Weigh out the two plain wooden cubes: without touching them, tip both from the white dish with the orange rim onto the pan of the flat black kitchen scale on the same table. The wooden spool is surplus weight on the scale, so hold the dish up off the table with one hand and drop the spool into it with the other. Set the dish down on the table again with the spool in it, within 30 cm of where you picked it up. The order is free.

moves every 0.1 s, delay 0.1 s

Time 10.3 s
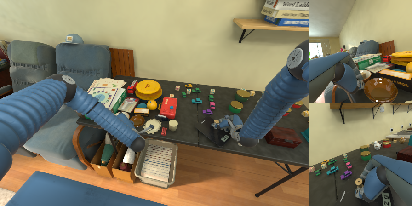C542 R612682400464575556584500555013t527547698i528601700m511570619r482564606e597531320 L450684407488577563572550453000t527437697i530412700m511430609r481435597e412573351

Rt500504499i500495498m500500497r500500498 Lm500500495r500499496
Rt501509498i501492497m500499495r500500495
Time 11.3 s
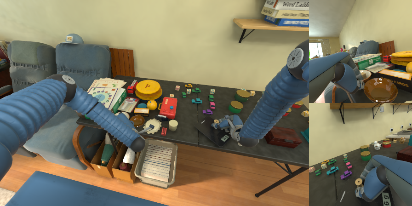C542 R612682400464575556584500555010t527548698i529600700m511570607r482566595e597531320 L450684407488577563572550453000t527437697i530412700m511428601r481431590e412573351

hold
Rm500502498r499502498 L501497498
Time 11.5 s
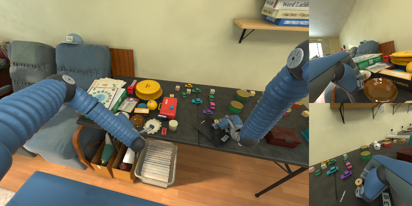C542 R612682400464575556584500555010t527548698i529600700m511570604r482566592e597531320 L450684407488577563572550453000t527437697i530412700m511428601r481431590e412573351

hold
hold
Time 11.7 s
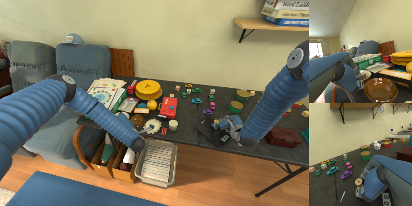C542 R612682400464575556584500555011t527548698i529600700m511570602r481567591e597531320 L450684407488577563572550453000t527437697i530412700m511428601r481431590e412573351

L500498499
hold
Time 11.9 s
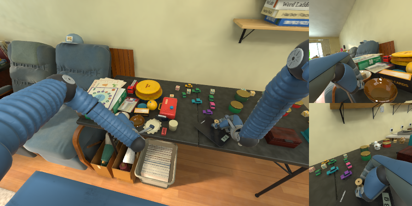C542 R612682400464575556584500555011t527548698i529600700m511572602r481568590e597531320 L450684407488577563572550453000t527437697i530412700m511428601r481431590e412573351

hold
R501492499t501515496i502485496 L500489498t501485495i502515495m500500501r500500501
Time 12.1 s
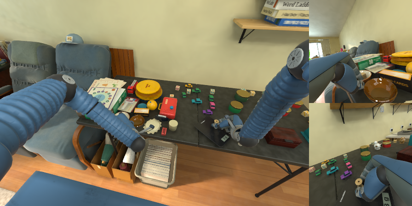C542 R612682400464575556584500555011t527548698i529600700m511572602r481568590e597531320 L450684407488577563572550453000t527437697i530413700m511428601r481431590e412573351

R501483499t501519494i503480494 L499479497t502481493i503520492
R501472499t502520494 L499465495
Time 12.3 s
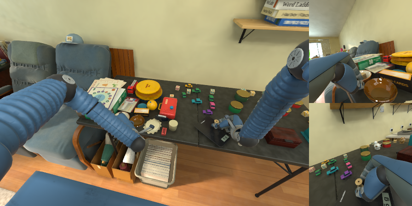C542 R612681400464575556584500555011t527549698i529599700m511572602r481568590e597531320 L450684407488577563572550453000t526437697i530413700m511428601r481431590e412572351

R501465498t502521494i503479493r500501500 L500456493t503481493m500500499r500500499e487473503
R505461496500499501500 L505450491500501500500i504521492e488470503
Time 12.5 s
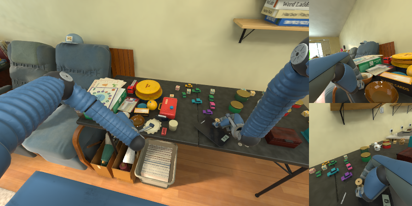C542 R612677399464575556584500555010t526549697i529599700m511572602r481568590e597527319 L450679406488577563572550453000t526436697i530413700m511428602r481431591e410569351

R511460493500497501500m500501499 L513451489500503500500e494472503
R522464487500496500500 L529461485501508500500e507480504
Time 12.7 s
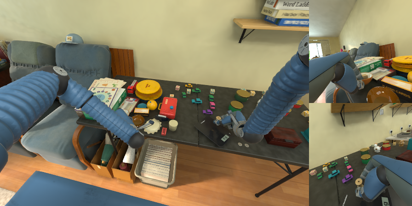C542 R612671399464575556584500555010t526549697i529599700m511572602r481569590e597521318 L450671405488577563572550452000t526436697i530412700m511428601r481431590e407563352

R532471482500494500500 L544473482502512501500e519490505
R540478477499493500500 L556485480502515500500e531497506
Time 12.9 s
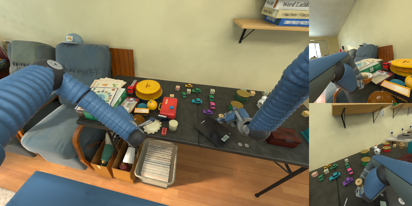C542 R615664398463575555583499556011t526549697i529599700m511572601r481569590e601515315 L454663403491577563571549449000t526436697i531412700m511428601r481431590e407558353

R544481475500492501500 L561492479502516500500e537502506
R545482473500492501500e551490475 L563496479502517500500e538503506
